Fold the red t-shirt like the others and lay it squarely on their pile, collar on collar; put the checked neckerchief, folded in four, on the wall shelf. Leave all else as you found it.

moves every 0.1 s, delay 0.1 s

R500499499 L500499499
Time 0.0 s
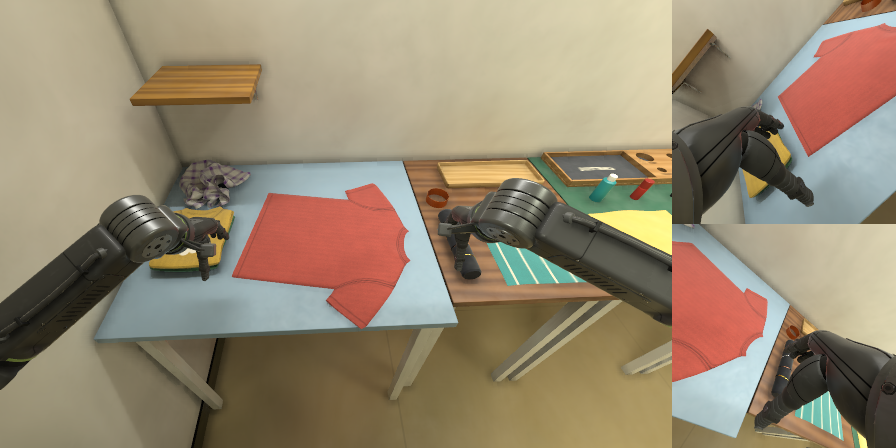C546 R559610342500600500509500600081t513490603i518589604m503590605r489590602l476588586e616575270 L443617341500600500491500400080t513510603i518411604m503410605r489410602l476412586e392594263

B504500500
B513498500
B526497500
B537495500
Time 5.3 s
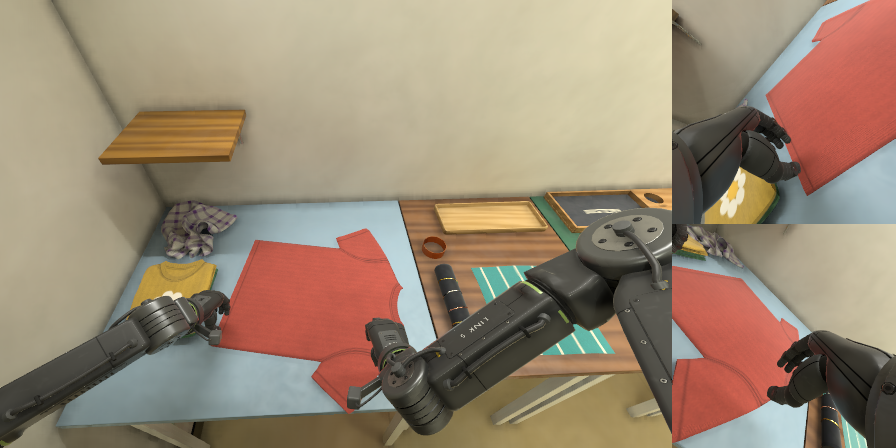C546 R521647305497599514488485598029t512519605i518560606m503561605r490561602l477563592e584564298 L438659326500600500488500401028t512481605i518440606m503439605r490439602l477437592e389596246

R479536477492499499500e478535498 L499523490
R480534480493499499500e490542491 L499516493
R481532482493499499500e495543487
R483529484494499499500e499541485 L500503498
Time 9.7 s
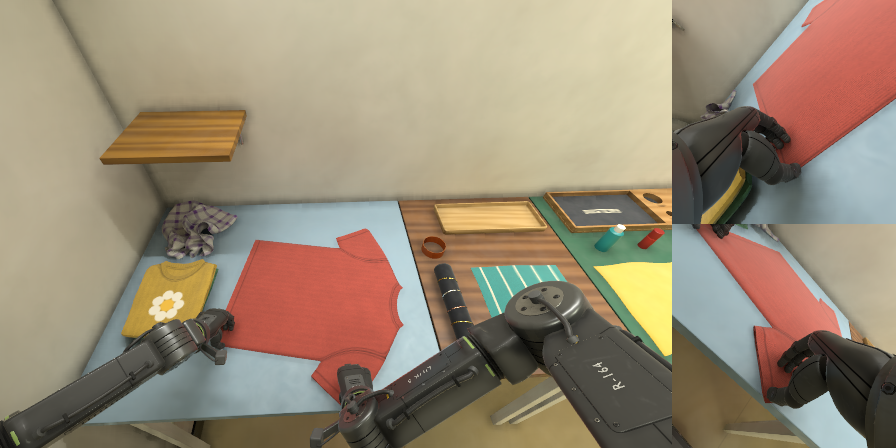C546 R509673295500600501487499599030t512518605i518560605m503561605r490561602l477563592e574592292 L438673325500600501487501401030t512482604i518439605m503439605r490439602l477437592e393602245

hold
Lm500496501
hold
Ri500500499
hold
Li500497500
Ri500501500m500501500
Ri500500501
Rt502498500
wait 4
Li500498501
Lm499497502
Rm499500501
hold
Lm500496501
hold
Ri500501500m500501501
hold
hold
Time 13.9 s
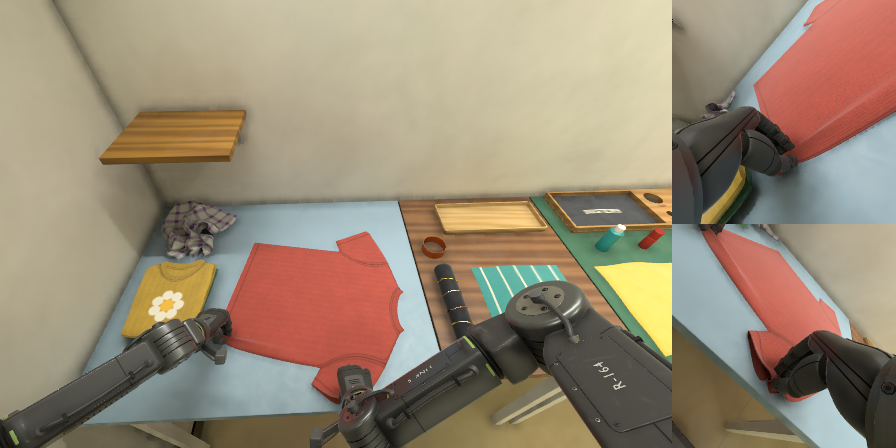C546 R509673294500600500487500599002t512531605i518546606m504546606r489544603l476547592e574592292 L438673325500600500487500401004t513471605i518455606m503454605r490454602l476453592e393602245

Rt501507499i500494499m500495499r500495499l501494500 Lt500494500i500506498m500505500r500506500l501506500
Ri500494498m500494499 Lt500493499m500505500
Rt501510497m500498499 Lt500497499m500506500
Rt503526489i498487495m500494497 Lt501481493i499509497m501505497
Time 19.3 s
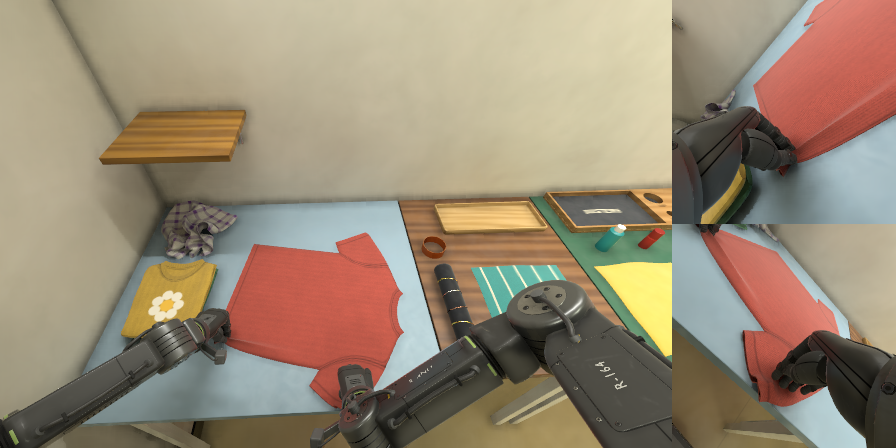C546 R509672294500600501487499599000t511554599i518538604m504535602r489538602l477540592e575592292 L438673325500600500487500401000t513468606i518457606m504458606r490462603l477460592e393602245

hold
Rt501484506i500503501m499507503r500503500l500501500
Rt500483507i501503500r500504500l500504500
Rt501492504i500498498m499505502
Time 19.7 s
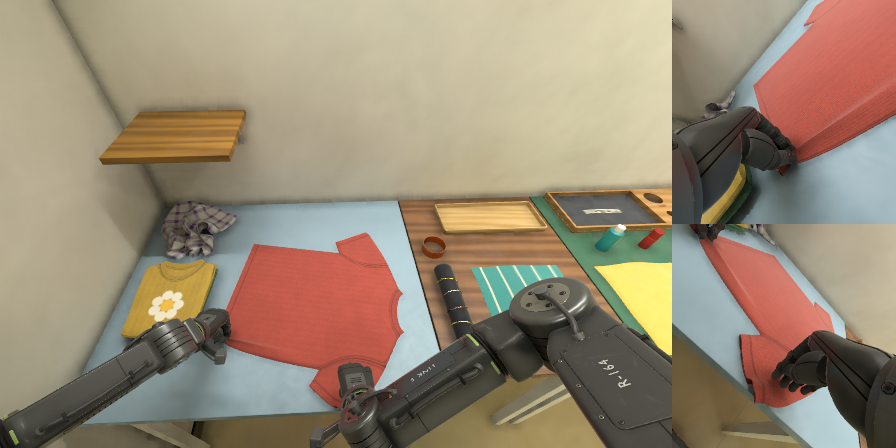C546 R509669294500600502487498599000t511553599i518539604m504535602r489539602l477540592e575591292 L438673325500600500487500401000t513468606i518457606m504458606r490462603l477460592e393602245

Ri500497497
Rt500486504i501502499m499507503
Rt499486504
R500500500m499507503
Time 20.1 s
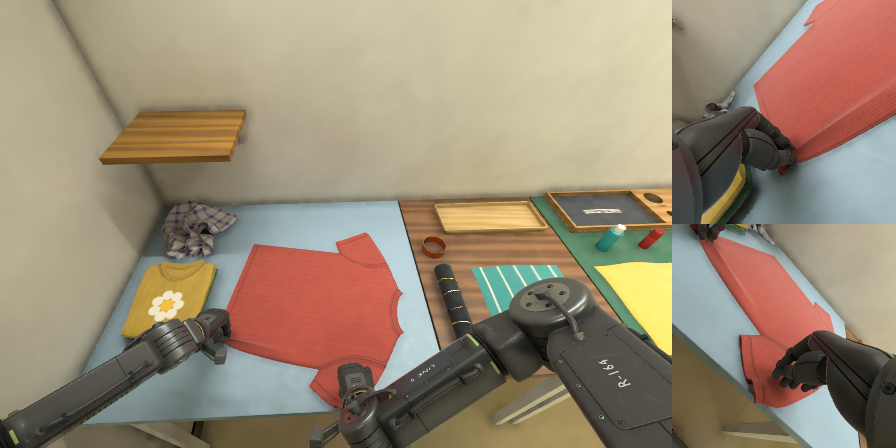C546 R509669294500600502487498599000t511550601i519539603m504536601r489542602l477544592e575591292 L438673325500600500487500401000t513468606i518457606m504458606r490462603l477460592e393602245

Rt499491504i501501500m499506503
Rt498491504
hold
Ri501501501
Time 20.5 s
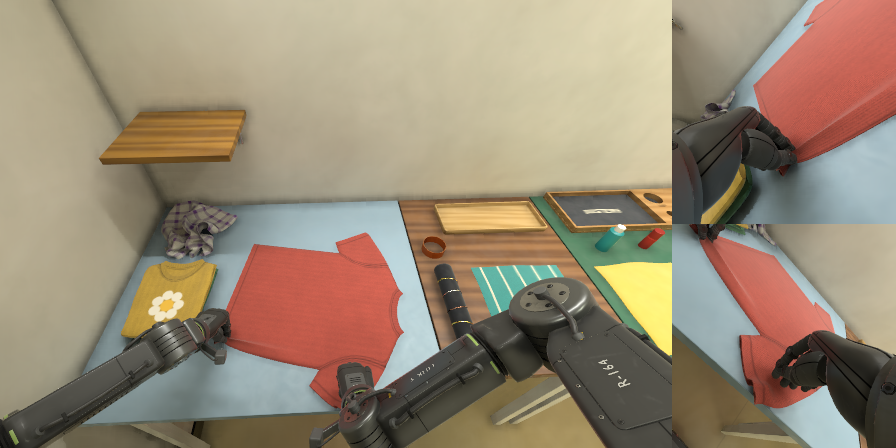C546 R509669294500600502487498599000t512549601i519539601m504537601r489542602l477544592e575591292 L438673325500600500487500401000t513468606i518457606m504458606r490462603l477460592e393602245

Rt497489504i501502501
hold
R500500500t497488504i502501501m499506503l500501500e497497503
R499500501t496482505i502507502m498512503r500507501l499505500e494495505
R498499502501501500500t497476506i502518503m497521504r500514501l498515501e489492508
R497499503501502500500t496470504i502523501m498522502r500521501l499519500e483487511
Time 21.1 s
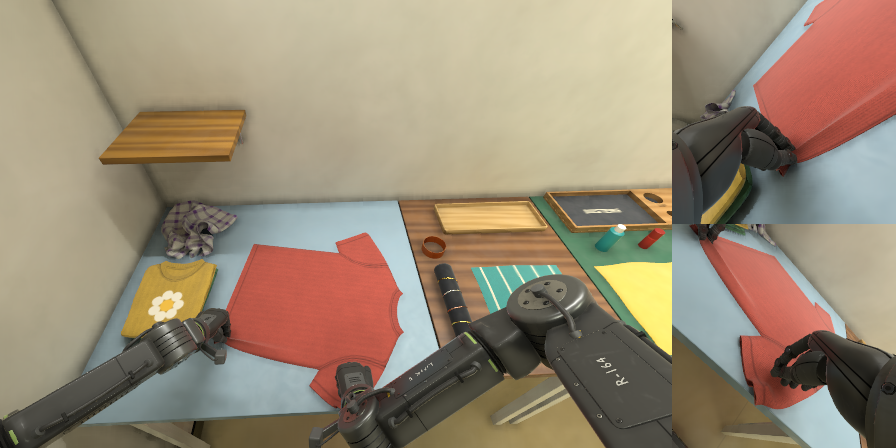C546 R508669294500600502487498599000t512545603i521542603m503541602r489545602l477546592e574590293 L438673325500600500487500401000t513468606i518457606m504458606r490462603l477460592e393602245

R496499504502503500500m500518501r500516500l501515499e477484513
R496500504502503500500t499485499i500510499m501511499r500509499l501509499e475483513
R496500504502503500500t501493499i499504500m501506500e477485511
R496499504i498502501m501502500l500502500e480487509
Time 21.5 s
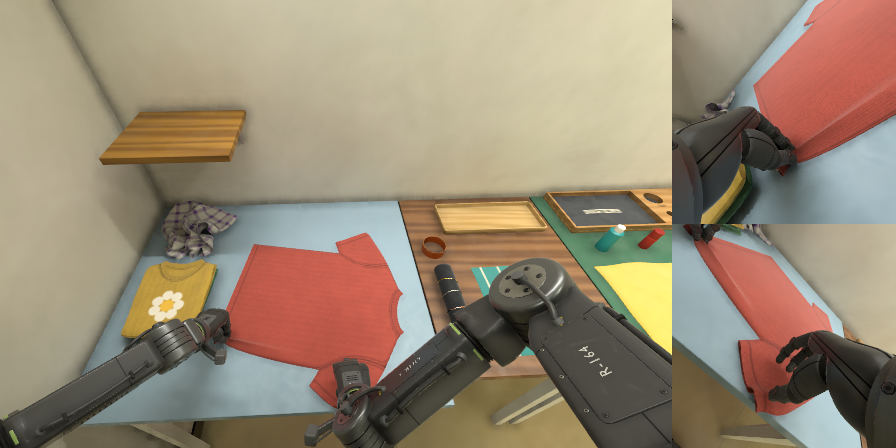C546 R507670296500600504489496599033t509517606i523563603m502563604r489563602l477564592e568586296 L438673325500600500487500401000t513468606i518457606m504458606r490462603l477460592e393602245

R497499503501502500500t502499500i498501501e484490507
Rt502499500i497500501m501500501
hold
Rt501500499
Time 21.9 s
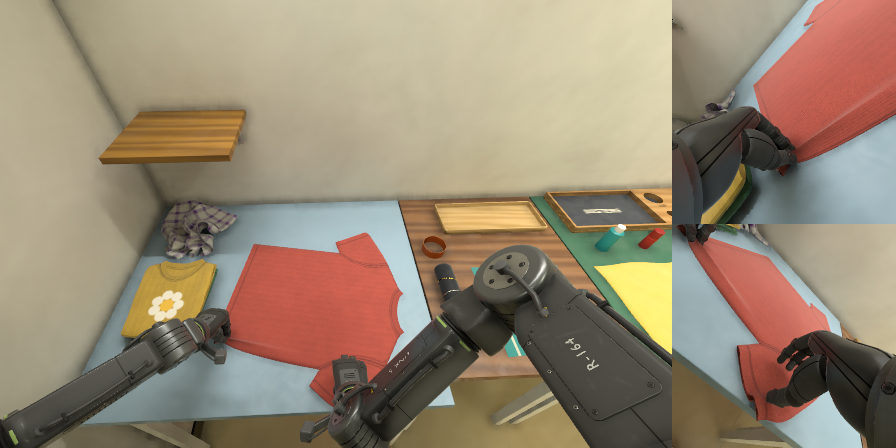C546 R506669297500600505491495600037t511515606i520564605m503564605r489564602l477565592e563582299 L438673325500600500487500401000t513468606i518457606m504458606r490462603l477460592e393602245

Ri499500500m500499500
hold
Rt501500499i499500500
R500502500
R500504500t501500500e504506497
R500507500499500500500e506509495
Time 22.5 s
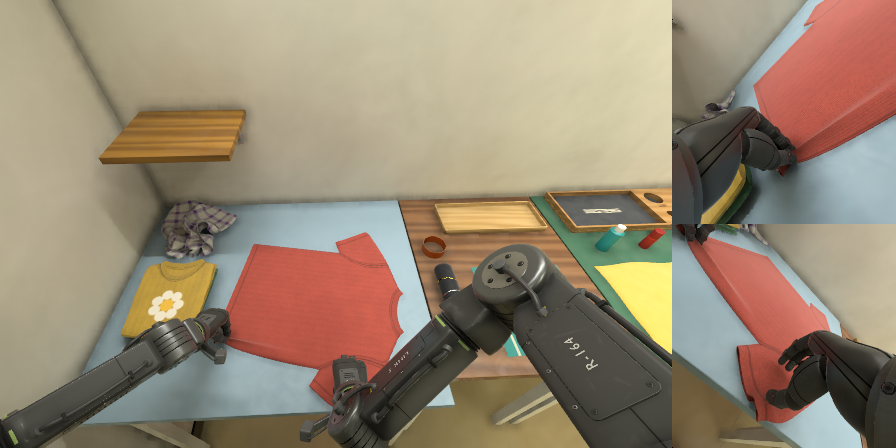C546 R506669297500600505492495600036t512515604i518564605m503564605r489564602l477565592e563582299 L438673325500600500487500401000t513468606i518457606m504458606r490462603l477460592e393602245

R501509500e508512493
R501510500e508513493
R501510500499500500500e508513493
Re506510494
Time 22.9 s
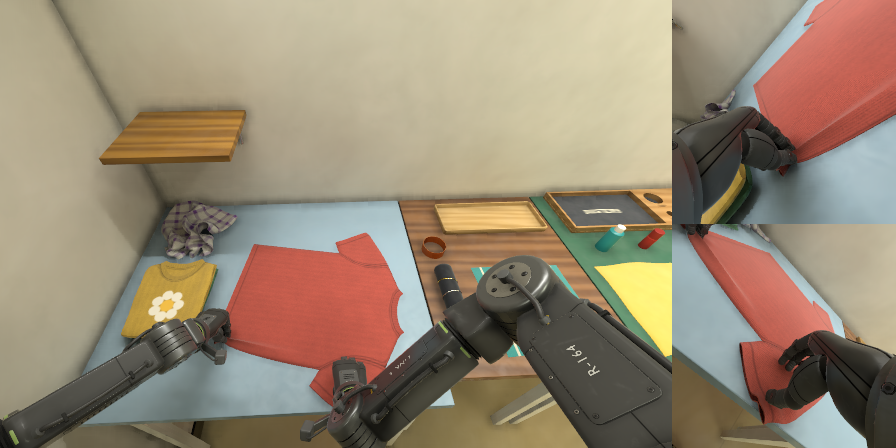C546 R506672297500600504492496600036t513515605i518564605m503564605r489564602l477565592e564586297 L438673325500600500487500401000t513468606i518457606m504458606r490462603l477460592e393602245

R501504500
hold
hold
R501503501t500501500m500499500r500499500
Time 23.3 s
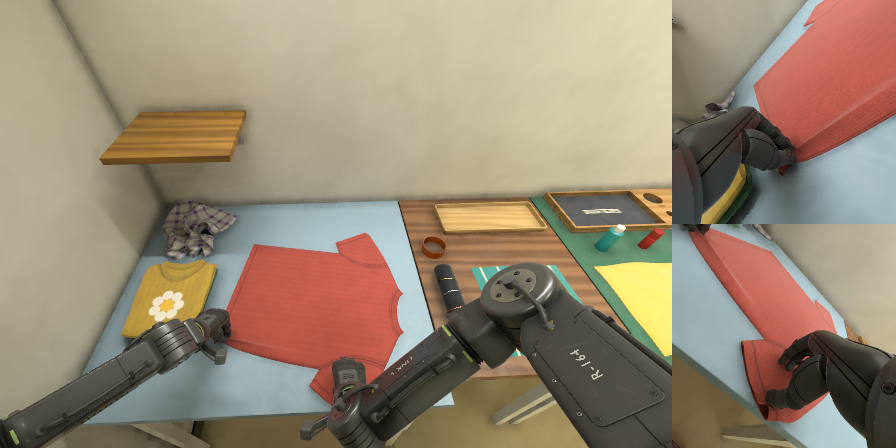C546 R506673297500600503491497600036t512515604i518564605m503564605r489564602l477565592e566588296 L438673325500600500487500401000t513468606i518457606m504458606r490462603l477460592e393602245

R501503502t500505500i500496500m500495500r500495500l500496500e504506496
R501503503e507508495
R501503504m500495500r500495500l500495500e508510494
R501503505t501505500i500497500m500495500r500495500l500495500e508509494
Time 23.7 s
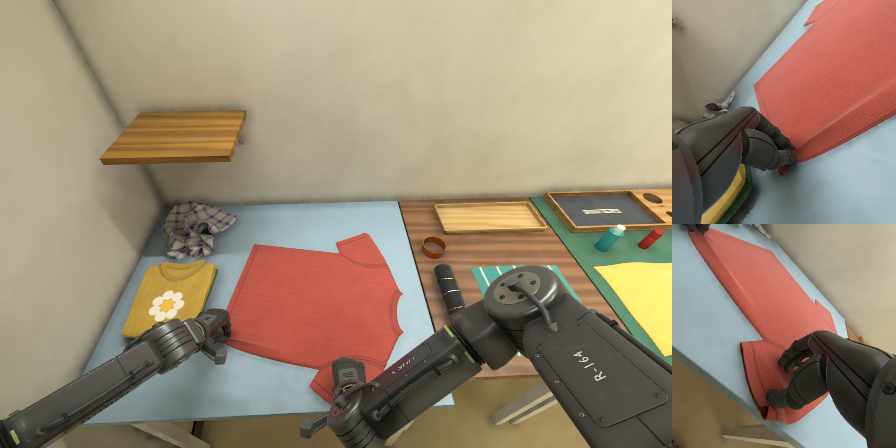C546 R506673298500600503491497600031t512516605i518561605m503560605r489559602l477562592e567589295 L438673325500600500487500401000t513468606i518457606m504458606r490462603l477460592e393602245

R501503505t501505500i500497500m500495500l500495500e507509494
R501503505t501505500i500497501m500495500r500495500l500495500e507509493
R501503505t501505500i500497501m500495500r500495500l500494500e507508493
R501503505t501506500i500496500m500495500l500494500e506508493
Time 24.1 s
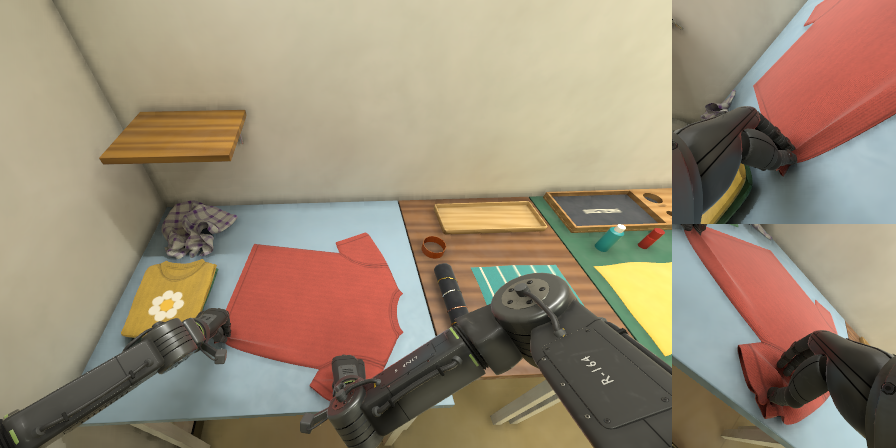C546 R506673300500600503491497600024t512519605i518557605m503554605r489554602l476556592e570591294 L438673325500600500487500401000t513468606i518457606m504458606r490462603l477460592e393602245

R501503505t501506500i500494500m500495500r500495500l501494500e506508493
R500503505t501506500i500494500m500495500r500495500l501494500e506508494
R501503504t501506500i500495500m500495500r500495500l500494500e506508494
R501503503t500506500i500494500m500495500r500495500l500494500e504507495
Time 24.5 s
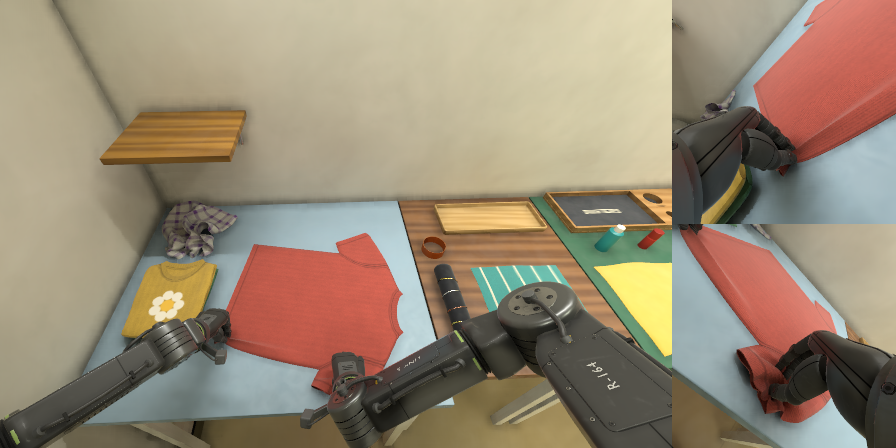C546 R506673301500600503492497600014t512523605i518551606m503548605r489548602l477549592e572593292 L438673325500600500487500401000t513468606i518457606m504458606r490462603l477460592e393602245

Rt500506500i500494500m500495500r500495500l500494500
Rt500507500i500494500m500495500r500495500l500494500
Rt501507500i500494500m500495500r500495500
Rt501507500i500494499m500494500r500495500
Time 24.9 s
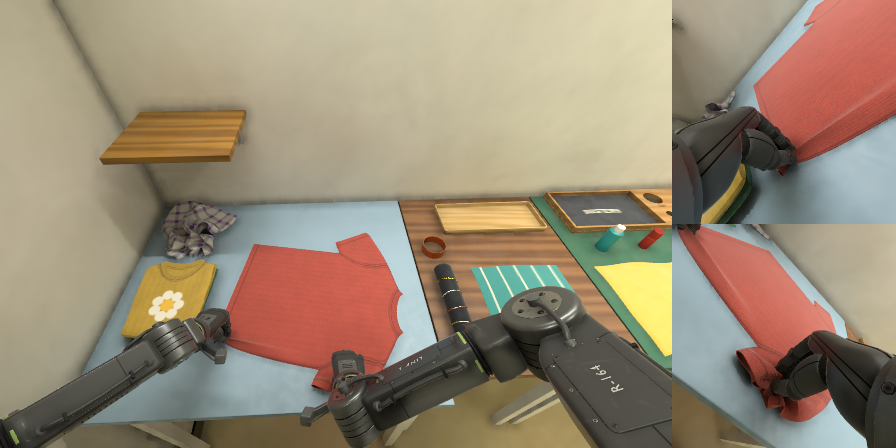C546 R506673302500600503492497600003t512529605i518545606m503543606r489542602l476541592e573594291 L438673325500600500487500401000t513468606i518457606m504458606r490462603l477460592e393602245

Rt501503499i500493498
Rt502520493i498489496m501494497
Rt505536482i497482491m502489494
Rt507546471i496476486m502487491
Rt507545472
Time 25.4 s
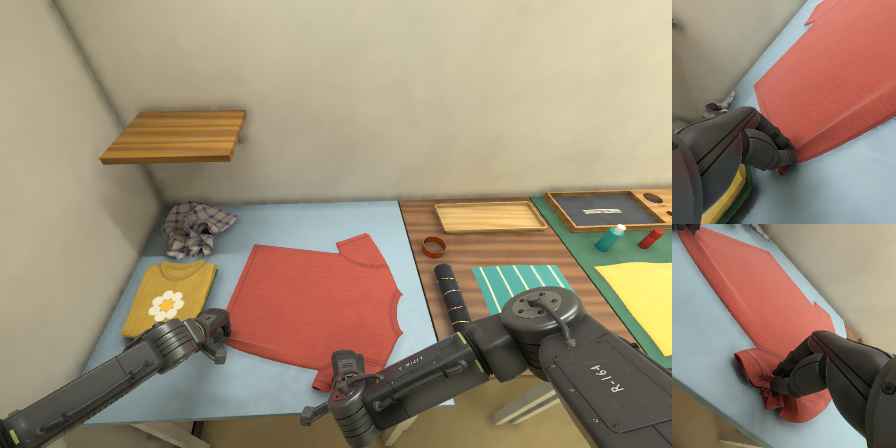C546 R506673302500600503492497600000t512530605i517541605m503541606r489538602l476540592e573594291 L438673325500600500487500401000t513468606i518457606m504458606r490462603l477460592e393602245

hold
hold
R501498500501500500500 L500500499
R501493501m502486492 L500497499
R501488503502501500500i496476486 L500494499
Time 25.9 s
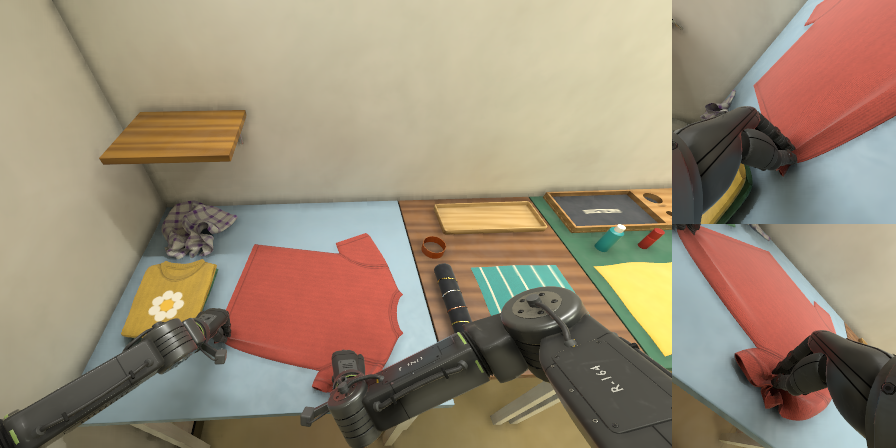C546 R506673302500600503492497600000t513532605i518542606m503540606r489538602l476540592e573594291 L438673325500600500487500401000t513468606i518457606m504458606r490462603l477460592e393602245

R501483505503501500500 L501492499
R502480507503501501500e500485509 L501490500
R502479509504501501500e493474516 L501489500
R503479511e491468519 L501489502
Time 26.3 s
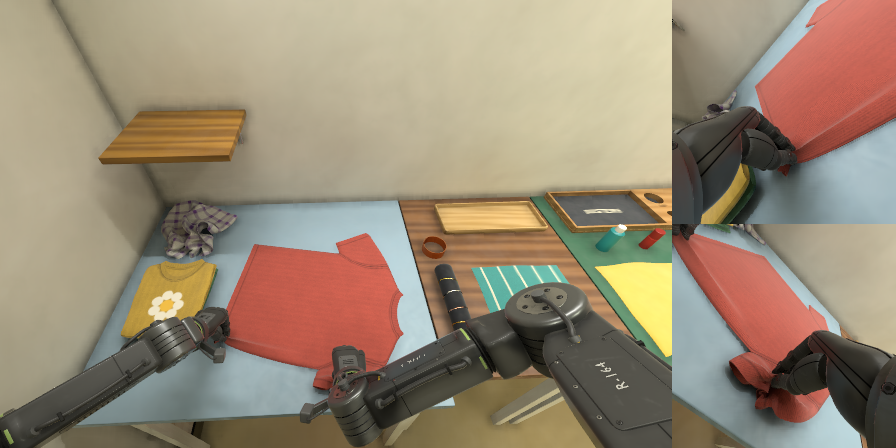C546 R506668303500600506492494600000t513532605i519543606m503540606r489538602l476540592e574592291 L438671324500600500487500401000t513468606i517457606m504458606r490462603l477460592e392601244

R503479514503501500500e490467518 L501489503
R503478517e496471514 L501490505499500500500
R504477521500502500500e501473511 L502490507497500500500
R504477525498503500500 L502490510495500501500
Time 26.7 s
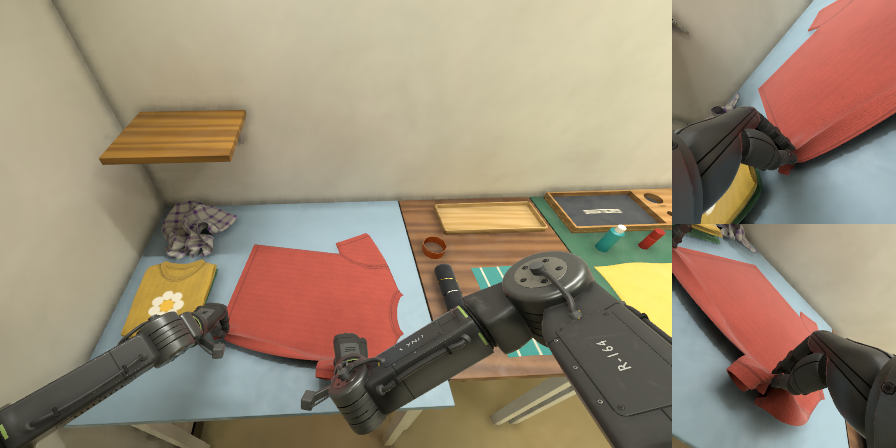C546 R507662308499600509493491599000t513532605i519543606m503540606r489538602l476540592e572582297 L438668325500600500487500401000t513468606i517457606m504458606r490462603l477460592e391600245

R505478530496503500500 L503490513494500501500
R505481533496503500500 L503491515494500501500
R505485535495503500500e505479505 L503493516493500501500
R505493535493504500500 L503496516493500501500
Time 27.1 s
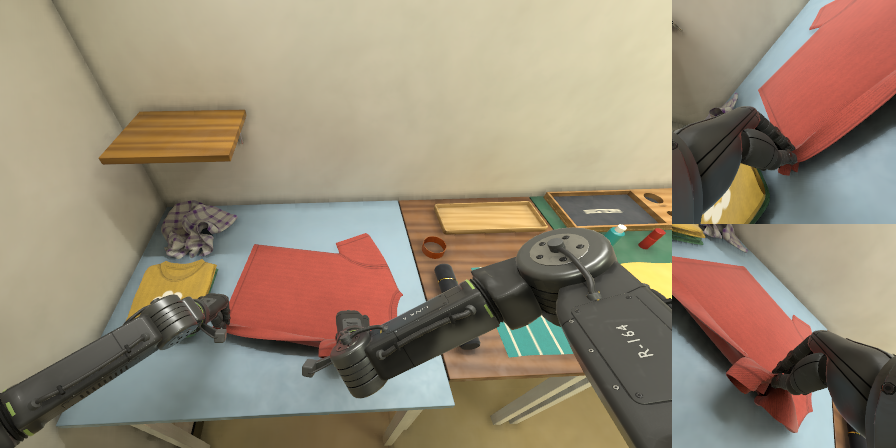C546 R508655317500600506496494600000t513532605i519543606m503540606r489538602l476540592e574575299 L438665329499600494487494401000t513468606i517457606m504458606r490462603l477460592e392599250

R505500535490504500500 L503499515492500501500
R505507534488504500500 L503502514492500501500
R505512532488504500500e496504500 L503504513491500501500
R505514529488505501500e495512498 L503504512492500501500
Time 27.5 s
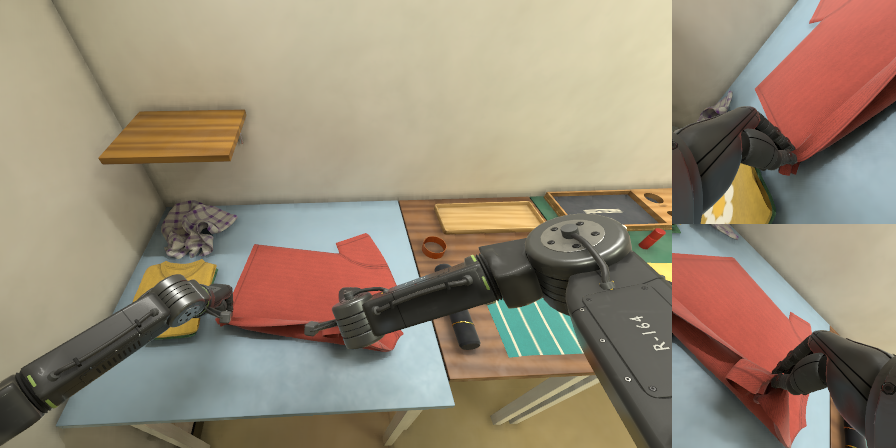C546 R509654328500600496501504600000t513532605i519542606m503540606r489538602l476540592e574570300 L439665334498599485488485402000t513468606i517457606m504458606r490462603l477460592e395601257

R504516526488505501500e494515497 L502505510492500501500
R504516522489504501500e491513498 L502505508493500501500
R504517519490504501500 L502504506494500501500
R504517516491504501500 L502504506495500501500
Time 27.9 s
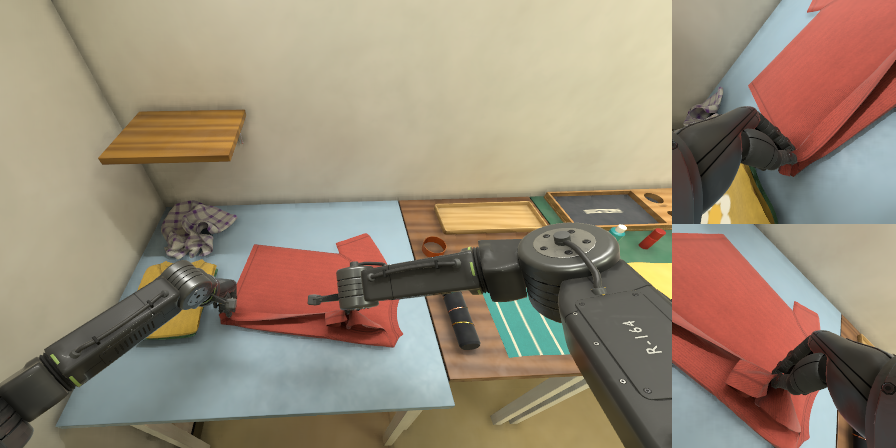C546 R510659336499598482506518598000t513532605i519542606m503540606r489538602l476540592e572574300 L439666337498597476488476404000t513468606i517457606m504458606r490462603l477460592e399602262

R503517514492504501500 L502504504495500501500
R502516511493503501500 L501504504495500501500
R503516509493503501500 L501504503495500501500
R502514507494503501500 L501504502496500501500
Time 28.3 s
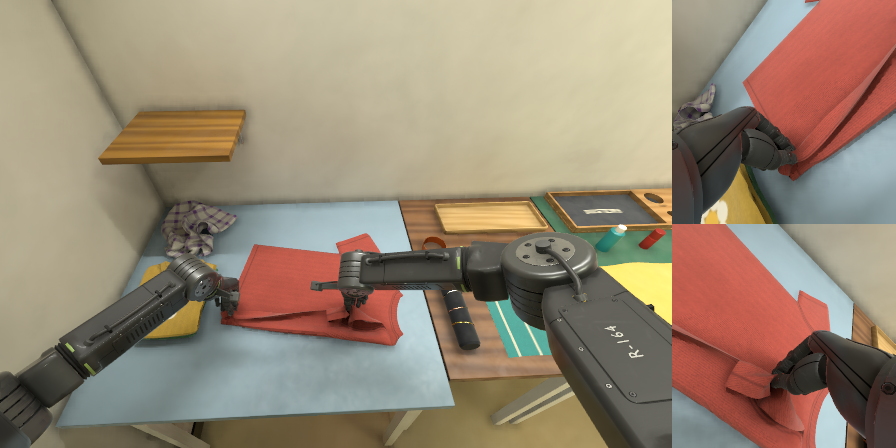C546 R511665341498596472509528596000t513533605i519543606m503540606r489538602l476540592e568578299 L440668339497595470488470405000t513468606i517457606m504458606r490462603l477460592e401603265

R502512505495502501500 L501504501497500501500
R501508502
hold
hold
